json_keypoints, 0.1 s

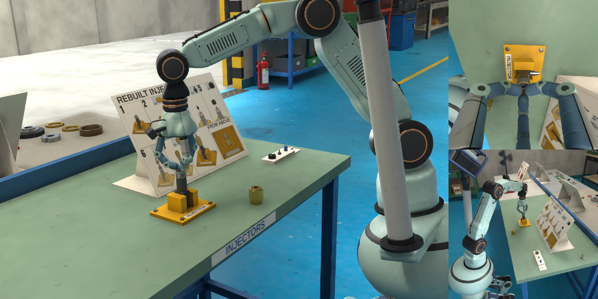R 378 350 964, -1 0 -100, 88 -47 -1, 7, tips 0 -11 133, 10 6 133, -11 6 133. Base. Camera -399 1185 1382, 58 -75 -31, -80 -60 -4
{"arm": {"points": [379.3, 350.4, 1083.8, 366.4, 356.4, 963.9, 390.3, 343.6, 963.7], "thumb": [0.0, -10.9, 132.7], "index": [10.1, 5.5, 132.8], "middle": [-10.6, 6.4, 132.6]}, "base": [0.0, 0.0, 0.000]}

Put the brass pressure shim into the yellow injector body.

{"arm": {"points": [379.3, 350.3, 1081.0, 369.5, 354.6, 961.1, 387.1, 345.2, 961.0], "thumb": [0.0, -8.8, 131.6], "index": [4.1, 2.7, 129.1], "middle": [-4.9, 4.1, 128.8]}}
